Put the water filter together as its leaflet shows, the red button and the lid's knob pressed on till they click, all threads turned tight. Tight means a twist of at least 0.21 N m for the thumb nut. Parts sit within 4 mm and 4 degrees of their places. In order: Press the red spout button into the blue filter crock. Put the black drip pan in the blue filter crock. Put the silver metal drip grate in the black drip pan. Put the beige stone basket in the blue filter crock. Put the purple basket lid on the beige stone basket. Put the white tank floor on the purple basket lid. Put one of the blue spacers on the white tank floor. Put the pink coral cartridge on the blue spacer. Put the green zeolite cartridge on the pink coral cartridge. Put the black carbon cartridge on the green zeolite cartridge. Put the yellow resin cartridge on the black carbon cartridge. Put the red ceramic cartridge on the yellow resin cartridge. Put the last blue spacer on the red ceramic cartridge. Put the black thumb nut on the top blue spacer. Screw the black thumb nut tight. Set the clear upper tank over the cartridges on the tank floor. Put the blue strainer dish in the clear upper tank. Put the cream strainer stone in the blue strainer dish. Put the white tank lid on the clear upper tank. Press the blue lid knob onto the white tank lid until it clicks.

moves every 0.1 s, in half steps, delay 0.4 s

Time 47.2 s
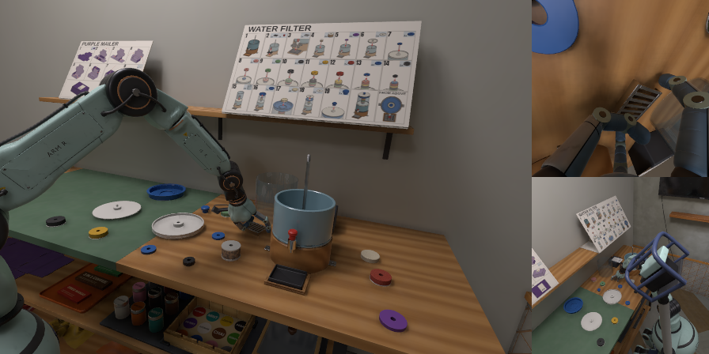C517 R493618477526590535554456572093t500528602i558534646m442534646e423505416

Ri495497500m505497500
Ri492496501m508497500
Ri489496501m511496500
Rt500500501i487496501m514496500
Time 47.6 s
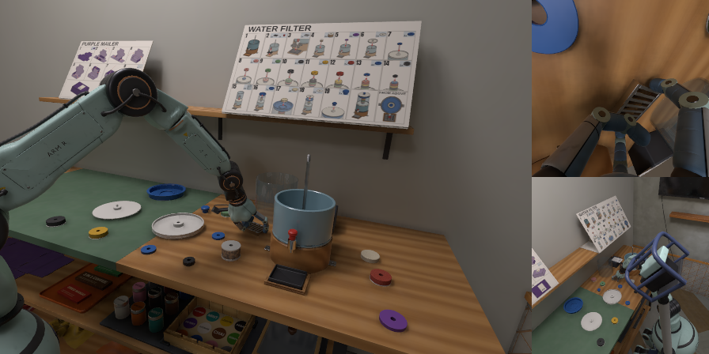C517 R493618477526590535554456572074t500527599i547526646m453526646e423505416

Ri485496499m516496499
Rt500501502i483496498m518496499
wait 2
R498478494
R495454480498496501500
R492446452498492501500
R489450425497490505500
R487458407497490505500
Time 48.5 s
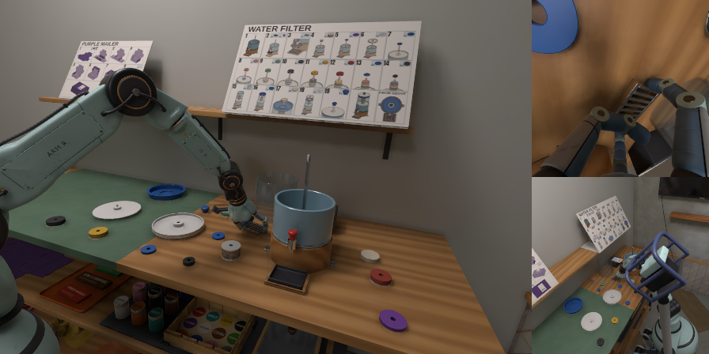C517 R492617477526590535554456572073t500528601i546525647m454525647e422503415

R487470401499490504500
R489480398499490504500
R493488399501490504500
R500496394501492504500
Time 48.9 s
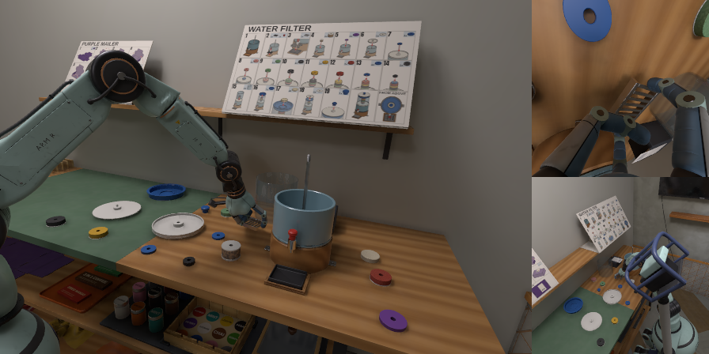C517 R490606465523591536551458575072t500529601i546524647m454524647e418493406

R507502396503494503500
R515508400503494501500
R524510403500496500500
R538512407497496499500
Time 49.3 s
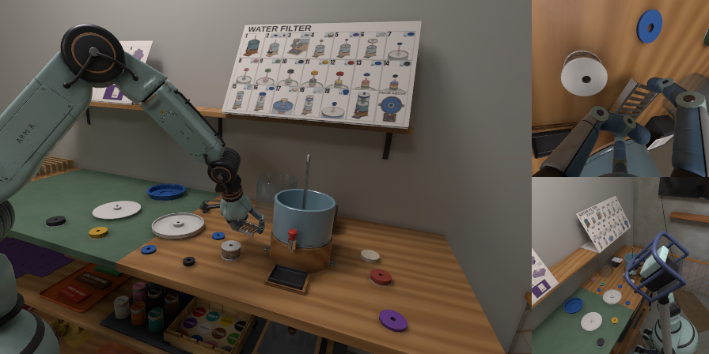C517 R488602442518591538546458578072t500528601i546524647m454524647e416487396

R551512413497494497500
R563510419499492496500
R571508429499490496500
R579508448501490496500
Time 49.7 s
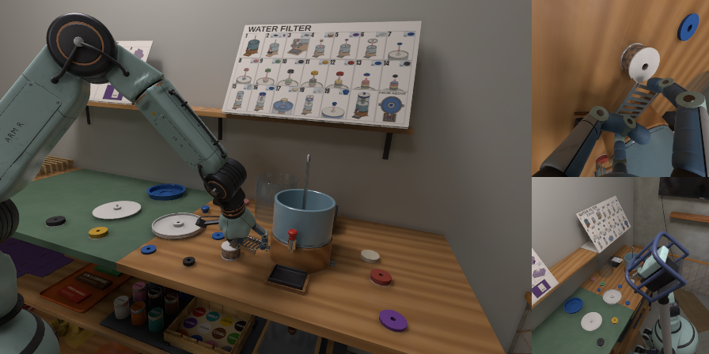C517 R492604420516590540543457580072t500529601i546524647m454524647e422487388

R578510469501490496500
R559514499501492496500
R539514521
R517508520
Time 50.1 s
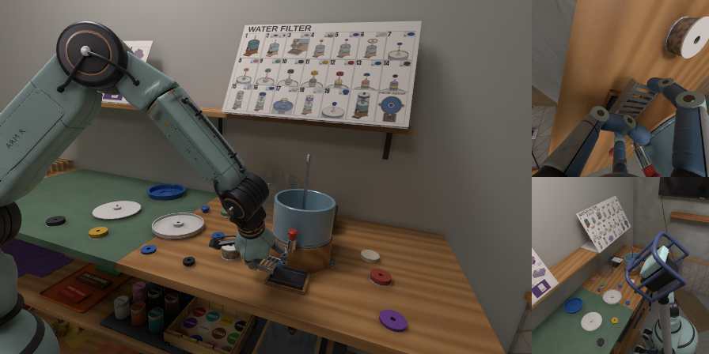C517 R507606403515590540536457583072t500528601i546524647m454524647e433494381

R504502507499500498500
hold
hold
hold
